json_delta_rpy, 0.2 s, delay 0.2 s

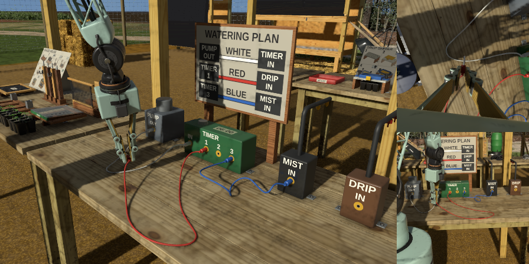R 368 -619 83, 17 -8 -98, 22 -97 12, 13. Base. Camera -683 -699 538, 93 -14 -34, -14 -99 1

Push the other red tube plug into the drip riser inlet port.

{"arm": {"position": {"x": -4.2, "y": -19.9, "z": 2.1}, "rotation": {"roll": -1.6, "pitch": 0.0, "yaw": -4.7}, "grip": 0.00}}
